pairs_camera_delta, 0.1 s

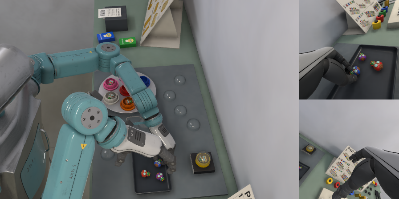R -12 146 759, 0 66 75, 100 5 -5, 96, tips 15 -12 123, 21 106 124, 4 106 125. L 36 211 1172, -15 82 55, -85 -39 35, 6, tips 16 -32 124, 16 -61 125, 6 -44 72. Base. Camera 1896, 0 -66 -75

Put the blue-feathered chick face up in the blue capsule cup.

R: position x=+0 y=+0 z=+0 | L: position x=+0 y=-1 z=-1 grip=-6 thumb thumb_x=+0 thumb_y=-4 thumb_z=-1 index index_x=+0 index_y=+3 index_z=-1 middle middle_x=+0 middle_y=+0 middle_z=+0 | base forward=+0 left=+0 turn_left=+0.0
